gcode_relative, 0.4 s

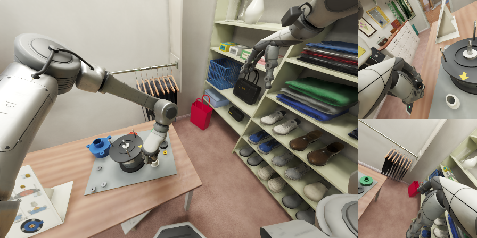R 500 -325 527, 0 0 -100, 100 0 0, 104, tips 9 -10 133, 25 112 135, 7 113 135, -11 113 131. L 441 66 197, 1 0 -100, 78 -63 1, 16, tips 16 -34 133, 26 -67 135, 7 -66 135, -11 -46 60. Base. Camera 139 -14 699, 73 -10 -68, -13 -99 0

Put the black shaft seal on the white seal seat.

T2 G91 G1 X33.7 Y48.6 Z50.1 A-0.3 B0.0 C-4.4 S1.5
